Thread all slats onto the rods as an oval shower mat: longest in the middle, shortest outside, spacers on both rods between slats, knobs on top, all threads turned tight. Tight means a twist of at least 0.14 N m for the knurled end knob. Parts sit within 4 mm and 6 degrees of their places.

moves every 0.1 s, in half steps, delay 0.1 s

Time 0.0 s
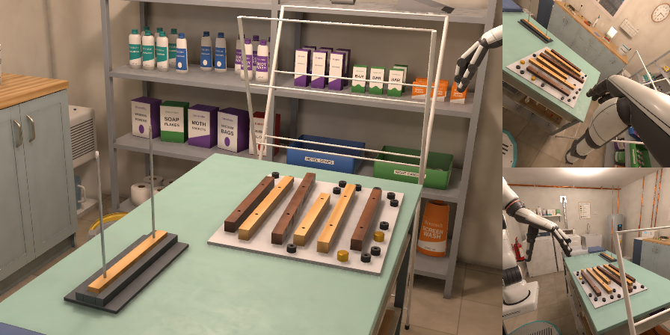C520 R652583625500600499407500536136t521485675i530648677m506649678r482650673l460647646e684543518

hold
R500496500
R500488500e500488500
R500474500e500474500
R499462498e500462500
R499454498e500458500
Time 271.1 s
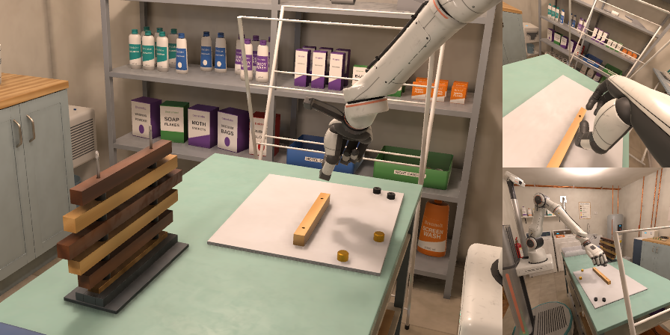C520 R550637612476596514525492597015t524540654i525591656m509561604r486557593l469556584e606507508

R575536566499534506500
R574534564501534504500r500500501l500500501
R575534566501534504500
R574536564501534504500
R575536566501536504500
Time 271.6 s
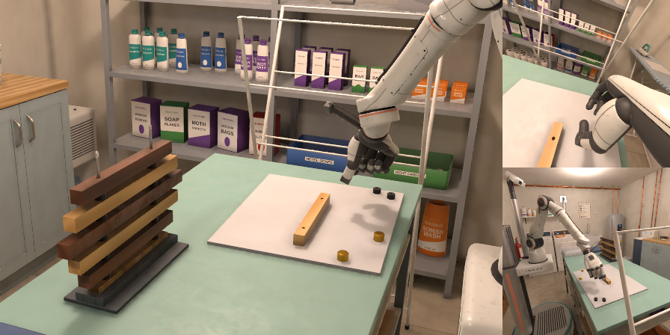C520 R571647630476595520554497584015t525540654i525593656m509561605r486557594l470555585e604513522

R573534563501534504500
R568532559501530504500
R551524544502524503500
R535514529501518502500
R517506512
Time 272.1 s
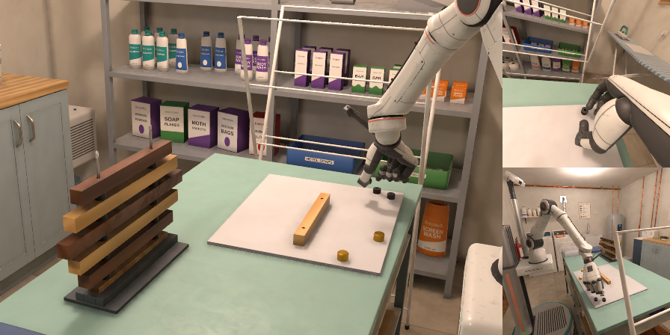C520 R588656645477594525574501567015t525540654i525593656m509561605r486557594l470555585e605522536

hold
hold
hold
R500498500
hold
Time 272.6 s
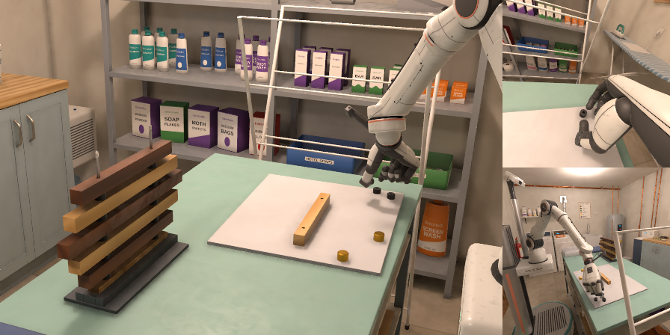C520 R589656646478594526576500566015t525540654i525593656m509561605r486557594l470555585e605523537

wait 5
R499496496
R496496495
R498498497
hold
hold
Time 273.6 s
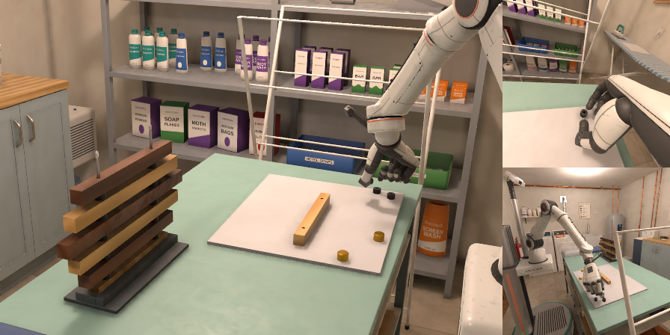C520 R588656646478594526576500566015t525540654i525593656m509561605r486557594l470555585e605523537

hold
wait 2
R510504513
R519512525
R518524524
R513532513
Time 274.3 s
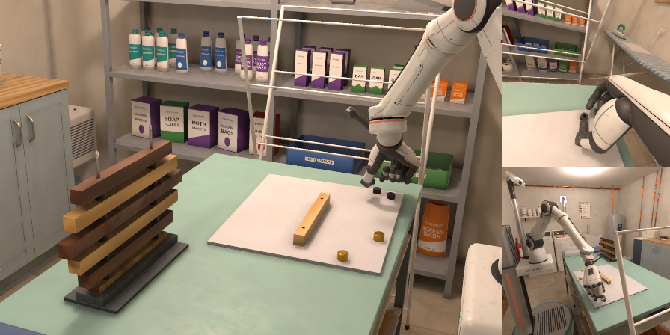C520 R591658650478594526575500566015t525540654i525593656m509561605r486557594l470555585e606525539

R504532505
R502528499
R500514497
R500502497
hold
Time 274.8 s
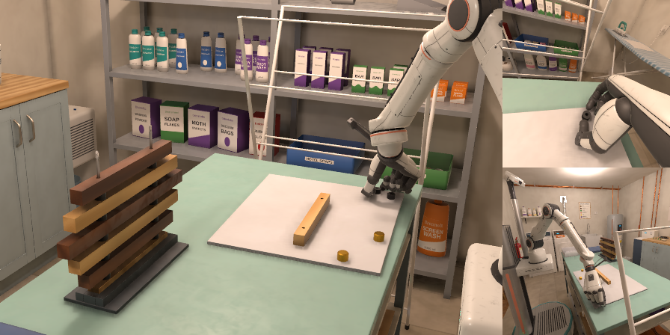C520 R592665652478594526575500566015t525540654i525593656m509561605r486557594l470555585e605530544

hold
Rt500505500i500495500
hold
Ri500495500
Rt500502500i501495500
Ri501495500
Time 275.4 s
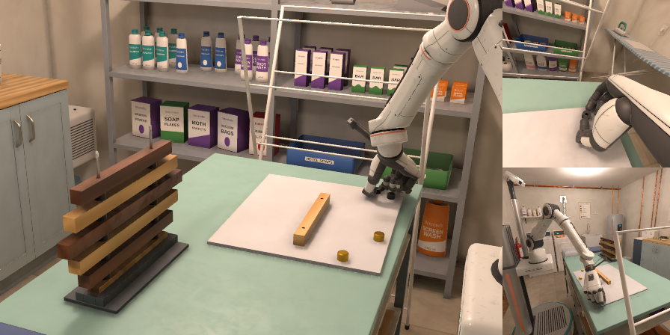C520 R592666651478594526575500566009t525545654i525589656m509561605r486557594l470555585e605530544

Rt500502500i501495500
Rt500499500i500499500
Rt500502499i500498499m500501499r500500498l500500499
Rt500505498i500495497m500500495r500500496l501500496
Rt501507497i501494496r500500496
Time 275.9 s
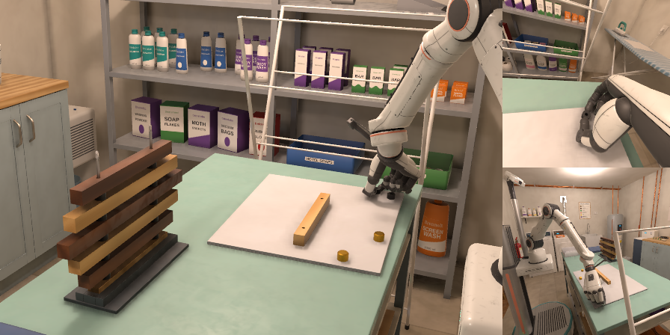C520 R592665651478594526576500566006t525545654i526585657m509561605r486557594l470555585e605530544

Ri501495497m500500495r500500496l501501496
Rt501507498i501493498m500500495r500500496l501501496
Rt500504499i500496499r500500496
Rt500502500i500497500m500500496r500501496l500501497
Rm500500496r500501496l500501497
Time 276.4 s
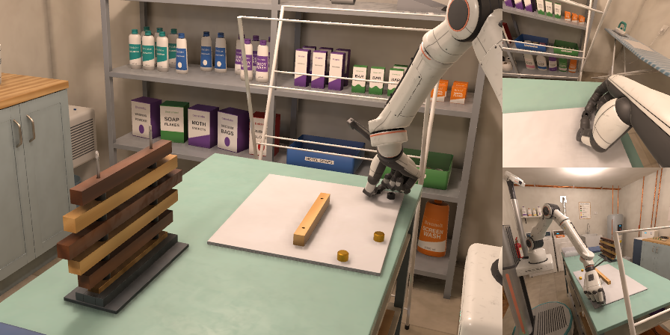C520 R592666651478594526576500566004t525547654i525584656m509562597r486557587l471556578e605530544

R500484497m500501497r499501497
R500460497r499502498l500501499
R494438495500496500500i501496498m500501499
R481428485500492500500r500502499
R459432473500484500500t501503499
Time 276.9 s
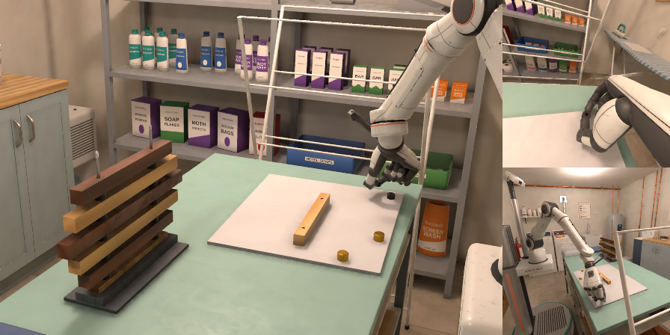C520 R591658651477594526575500566005t524546654i525584657m509563592r486559583l469558575e606525540

R435446461500472500500
R421456452500466500500t501504498m500500499r499501499l500500499
R417460448500464500500t500505498i500495498m500501498r499501498l500501498
R416458449498462501500t501506498i501495497
R417460450498462501500i501494497m500501498r500501498
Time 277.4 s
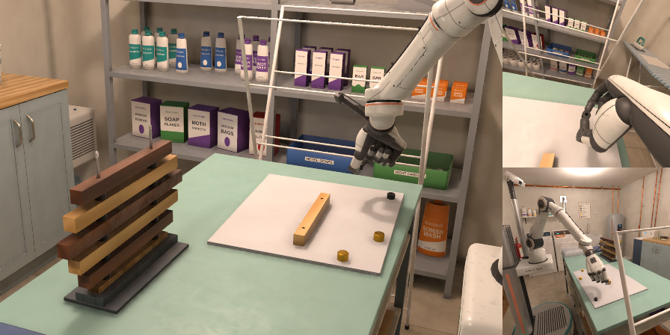C520 R573643641472594520556499583005t525546654i525584657m509563591r485560581l469559574e606516527

R417462450498464501500t501507498i501493497
R417462448498464501500
R416460449498464501500t500508498l500500499
R416460449498464501500
R421464452500464503500
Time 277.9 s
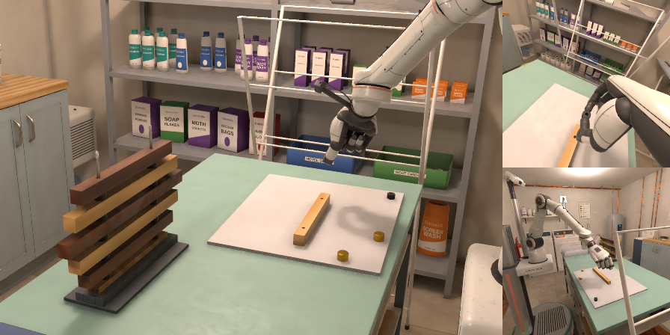C520 R550633627468594510526499597005t525547654i525584657m509564589r486561580l469559573e606510517

R429468456500468503500
R431470459498470501500
R436472463498472501500
R438472462500474503500
R437470460500474503500
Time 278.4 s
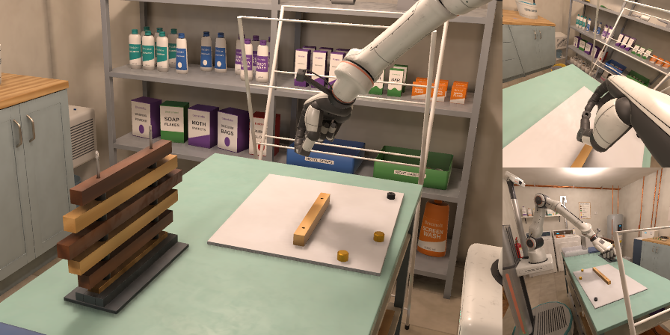C520 R530624615467594500497499600005t524547654i525584657m509564589r486561579l468559572e606508511

R431468459498470501500
R424466457498468501500
R418464452498466501500
R416462449498464501500
R413460448497464502500
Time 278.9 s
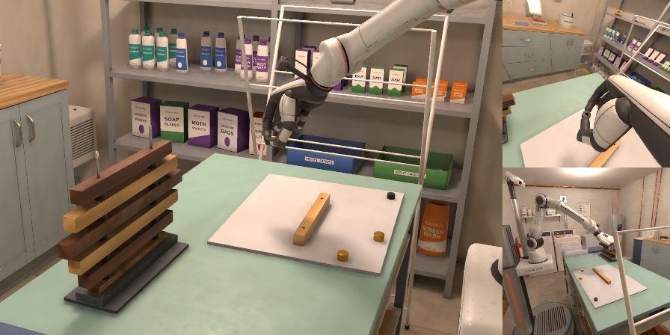C520 R511615604468594490469499595005t524547654i525584657m509564589r486561579l468559572e603508509

R410458448498464504500
R414460450500464503500
R413460448500464503500
R412458447497462502500
R414460450497464502500
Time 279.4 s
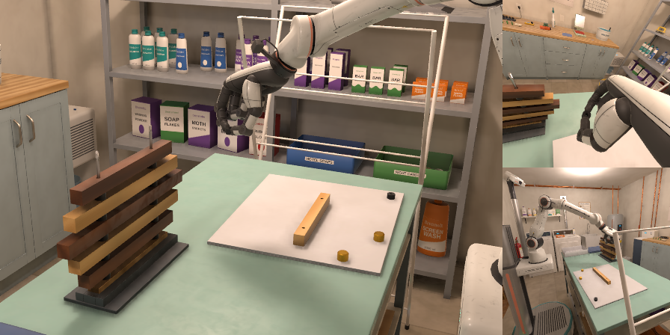C520 R486605589474594480439500579005t524547654i525584657m509564589r486561579l468559572e596511510

R414460450498464504500
R412458447500464503500
R414460450500466503500
R417462450497466502500t502507497i501492496
R429468456497470502500
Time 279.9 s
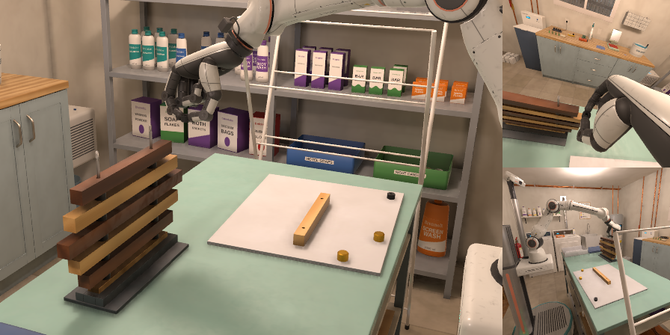C520 R463594576482594472416500554005t524547654i525584657m509564589r486561579l468559572e584518515

R447476467498478504500
R467484480498486504500
R488492491
hold
R503498500t501506498i501493497
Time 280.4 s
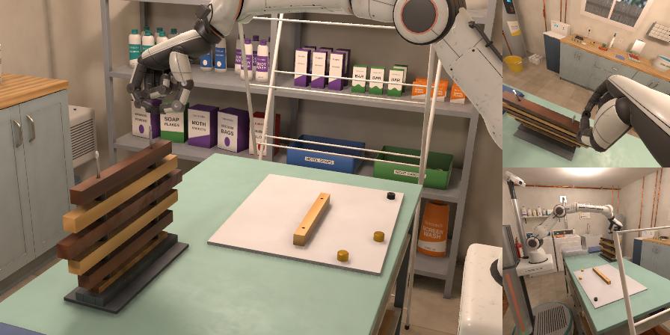C520 R450589568488594469407500538005t525547654i525584657m509564589r486561579l468559572e574527519

Rt501503499i501496498
Rm500499501r500500501l501500501
Rm500499502r500500502l501499502
R504500502m500499502
Rm500500502r500499501
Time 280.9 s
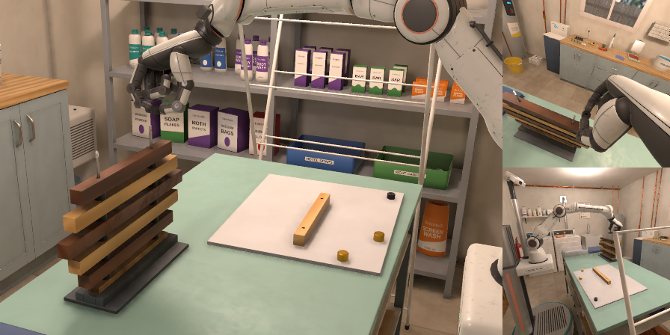C520 R450589568487594468408500538005t525547655i526584657m509563590r486561580l469559573e575527519

hold
hold
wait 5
R503496498
hold
hold
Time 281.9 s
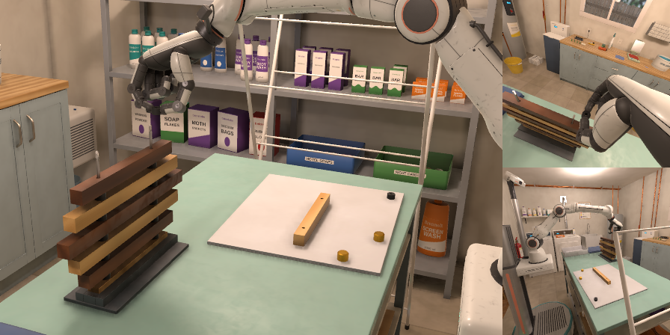C520 R450589568487594468408500538005t525546655i526584657m509563592r486560582l469558574e575527519

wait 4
R494504482
R487510467
R486516465l501500501
R492518476r500500501
R499518488
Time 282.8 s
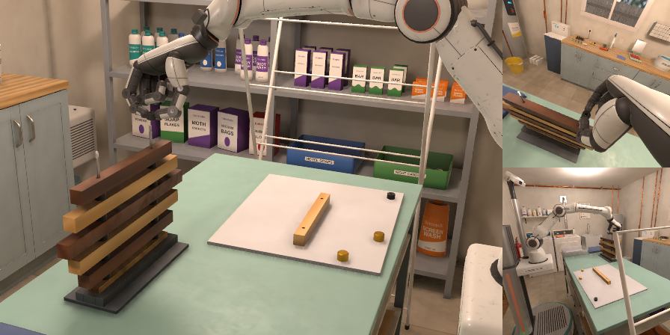C520 R448591563487594468408500538005t525546655i526584657m509563592r486560582l469558574e574526517

R502514496500500500500
R502508499
R502502499
hold
hold
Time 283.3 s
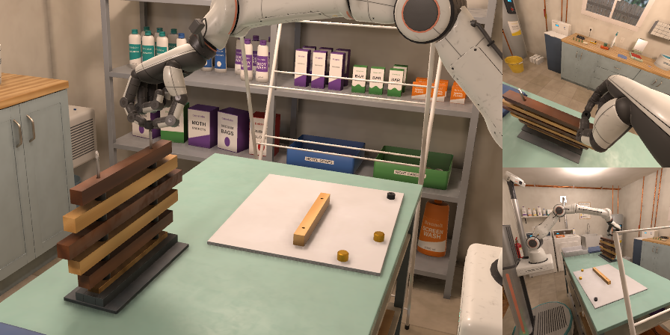C520 R448595562487594468408500538005t525546655i526584657m509563592r486560583l469558575e574526516

R502512499
R502528499
R502540499
R503542500
R503534500
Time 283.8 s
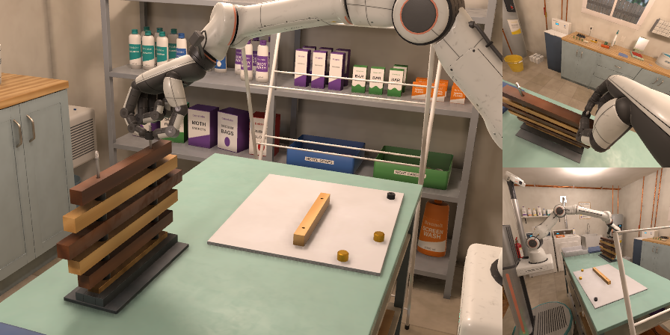C520 R447602562487594468407500538005t525546655i526584657m509563592r486560583l469558575e573527517

R502524499
R502510499t500504499
hold
Rr500500499
Rt500505498i501495498m500500499r499501498l500500499
Rt500504498i500496498r500501498
Rt500501500i500499500r500500501
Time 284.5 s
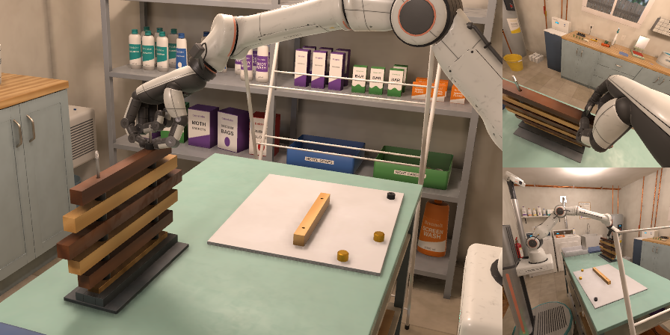C520 R447606562487594468408500538005t525547654i526584657m509563592r486560581l469558574e573528517

Rt500499500i500501500m500500501l500500501
Rt500499500i500502500
Rt500498500i500502500
Rt500497500i500503500l501500500
R504498502t499493501i499507500m500499502r500499502l501499501
R509482516t499490503i499508500m500499507r500499503l501498504
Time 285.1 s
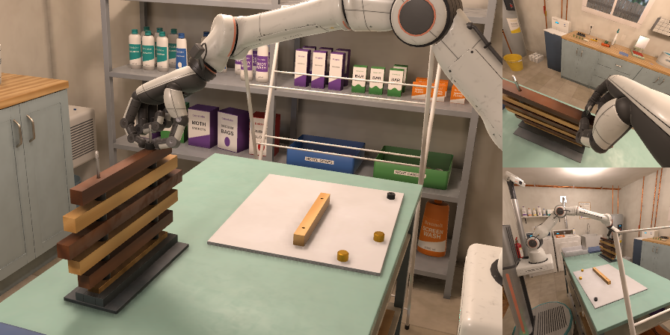C520 R447606562487594468408500538009t525544654i525586657m509563592r486560583l468558575e573528517

R519466531t498491502m500500508l501498504
R538460549500506500500t499498500m500500508r500500503l501498504
R559468561500516500500t500503499m500500506r500500503l501498504
R580482555500526500500m500499504r500500503
R594494547500532500500r500500503l501500503
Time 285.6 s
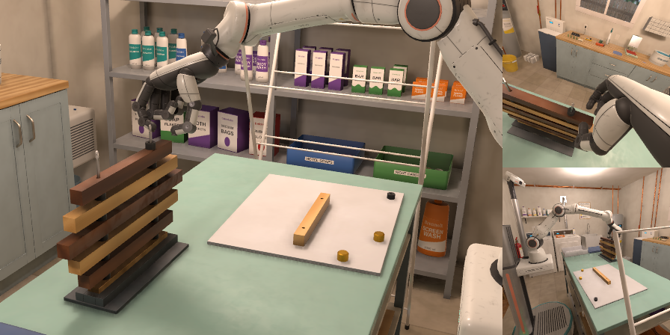C520 R455600572485594469410500544020t524537655i524594657m509562603r486559588l470555581e578525519

R603498542500536500500r500500503
R602500541502536499500l500501502
R599504540500536497500r500499502
R597510542500536497500
R596516540500536497500r500499501
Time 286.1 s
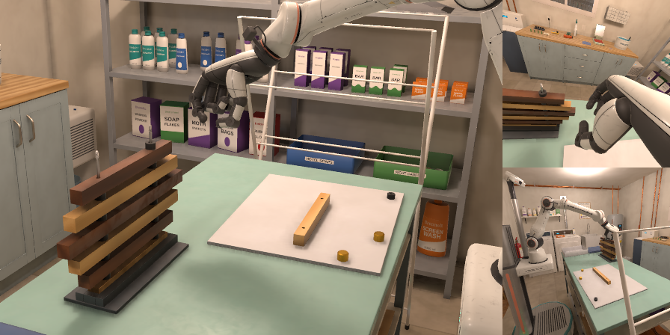C520 R481599585474593475430499571018t524539655i524594657m509562605r486559592l470555584e595511511

R598522539500536497500r500499501
R595528538500536497500
R592534538502536496500
R591540536502536496500
R591544536500538497500
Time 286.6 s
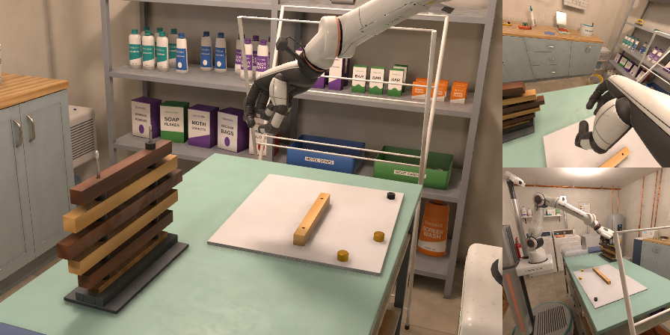C520 R507606596467593485458500591018t524539655i524594657m509562605r486557593l470555585e606506505

R585544536500536497500
R577542532500532497500
R569538528500528497500
R562534525500524497500
R558532526500524497500
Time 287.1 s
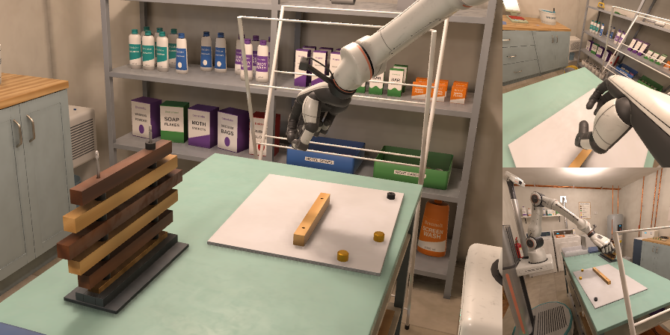C520 R528618606465593496489500599018t524539655i524594657m509562605r486557593l470555585e610505504

R555532523500524497500
R555530523502524499500
R559532525502526499500
R567536529500530497500
R576540533500532497500
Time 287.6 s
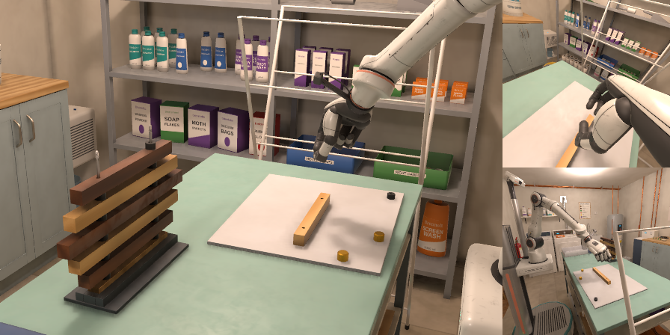C520 R544627613465594504512500599018t524539655i524594657m509562605r486557593l470555585e610506507

R582544535502536499500
R585546536502538499500
R586550537502538499500
R585550538502538499500
R584548537500538497500
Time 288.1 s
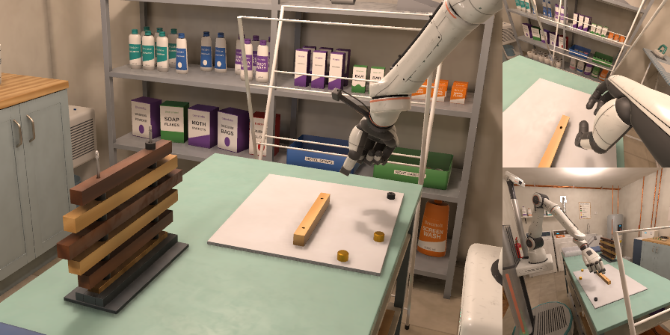C520 R567639623468594514543501590018t524539655i524594657m509562605r486557594l470555585e609509515

R586548537500540497500
R584546537502538499500
R580546535502536499500
R562536528502528496500
R545524519502522496500
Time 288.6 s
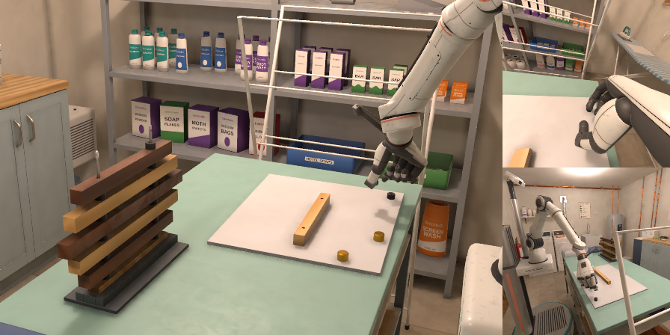C520 R590652634475594524571501570018t524539655i524594657m509562605r486557593l470555585e609516528

R522510509
R506504501
hold
R499498498500502500500
hold
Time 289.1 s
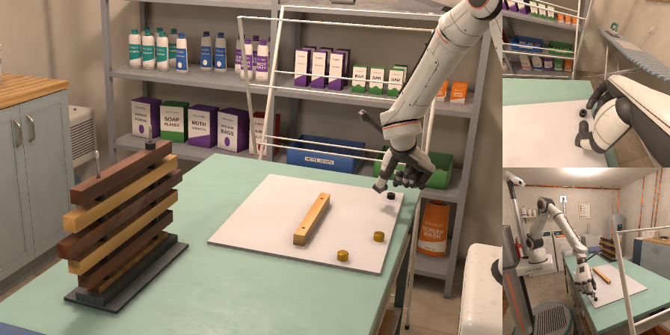C520 R596656637478594527577500563018t524539655i524594657m509562605r486557594l470555585e608518532

hold
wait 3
R499498498
hold
hold
R500498497
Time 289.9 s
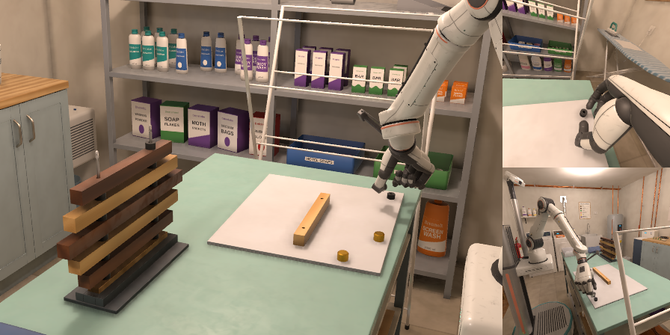C520 R596656637479594527578500563018t524539655i524594657m509562605r486557593l470555585e608518532

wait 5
R511504514t500501499i500498499
R519512528t500504498i500496498m500500498r500500498l501500498
R519526525t500501500i500499500m500500501r499500500l501500500
R513532513t500503499i500497499m500500499r500500498l500500499
R505534504t501505499i501495499m500500495r500500496l500500496
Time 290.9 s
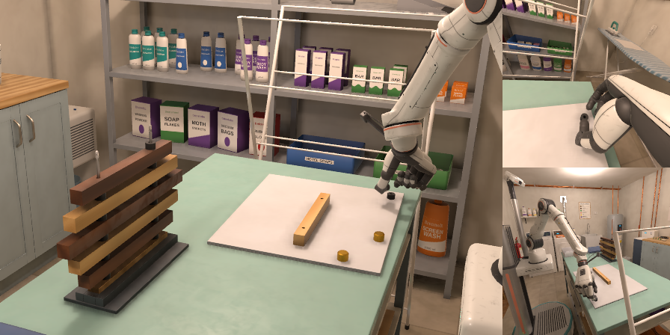C520 R599659641478594526578500563014t524541654i525592655m509561604r486557592l470555584e609521536

R500528500t500499501i500501501m500500501r500500501l500500501
R499516498t500497501
Rm500500503
Rm500501501r500500501
hold
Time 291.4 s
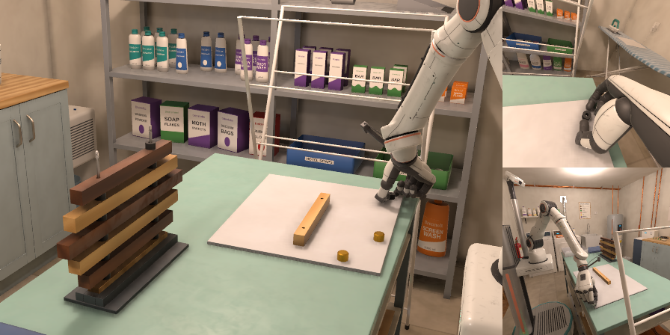C520 R600665642478594527578500563015t524541654i525592656m509561605r486557593l470555585e608525540

Rt500504500i500498500
Rt500506500i500495500
hold
R500498497i500495500
Ri501495500
Rt500501500
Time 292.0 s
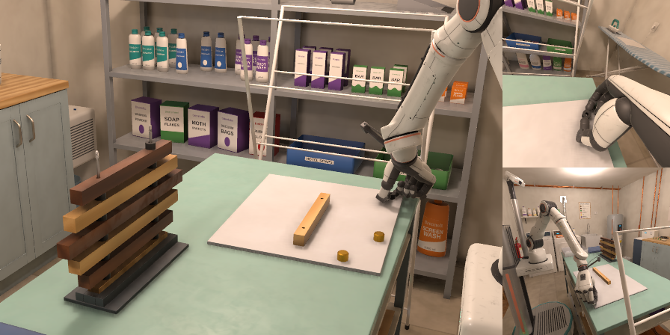C520 R600666642479594527578500563007t525546654i525588656m509562605r486557594l470555585e608525540

Rt500499500i500499500
Rt500502498i500498498m500500497r500500498l501501498
Rt501505497i501495497m500499495r500500496l501501496
Rr500500496
Rt500507498i501494498m500500495r500500496l501501496
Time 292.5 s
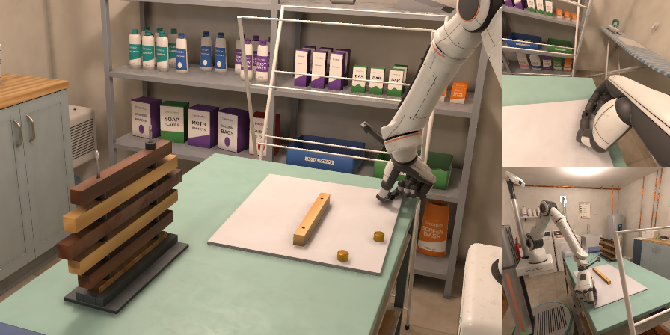C520 R600666642478594527578500563005t525546653i526585656m509562602r486557591l470556583e608525540

Rm500500495r500500496l501501496
Rt500504500i500496499m500500496r500501496
Rt500501500i500498499m500500496r500501496l500501497
Rm500500496r500501496l500501497
R500494497t500502499m500501497r499501497
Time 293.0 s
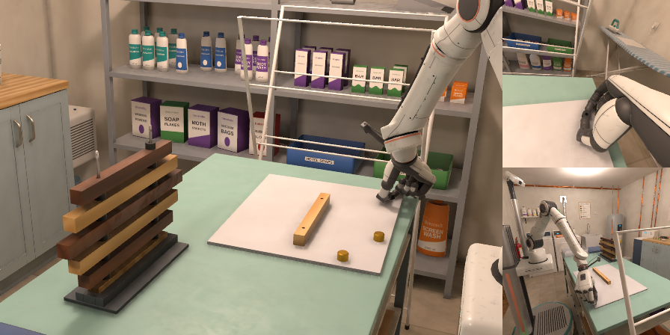C520 R600666642478594527578500563005t525547654i525585656m509561595r486558585l470557577e608525540

R500472497t500503499i500497499m500502498r499502498
R498448497500498500500
R486430485500494500500t500504499
R473428471500488500500i501496499
R451438452500480500500
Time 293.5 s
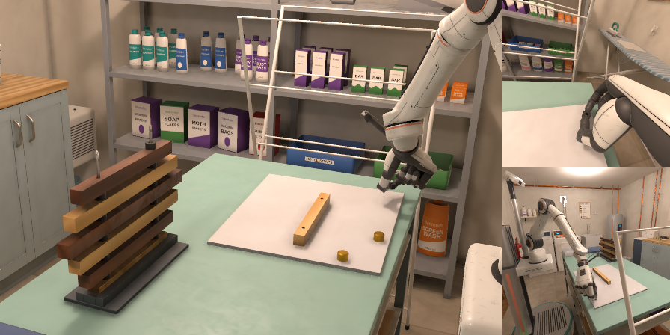C520 R598656641478594526577500564006t525547654i525585656m509563592r486559582l470558575e610520534

R436456436500472500500i501495498r500501499l500500499
R428466429500470500500t501505499m500500499r500502498l500501498
R425466429498470501500t501506498i501494497m500500498
R424466427497468500500
R427466427497468500500t501507497i501493497r500500499
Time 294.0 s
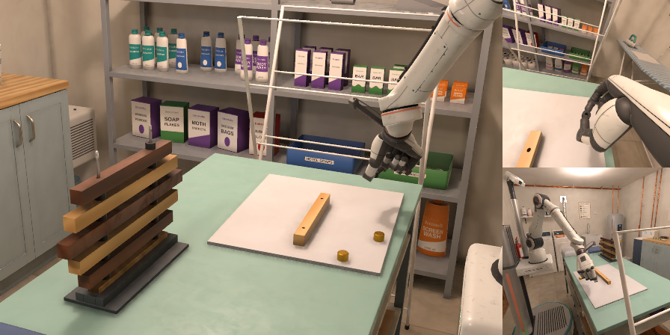C520 R581643625473594521559499580005t525547654i526584656m509563591r486561580l469559573e610509517

R427466430498468501500m500501499
R425466429498468501500
R425468429497468502500
R424466427497468502500
R425466429498468501500
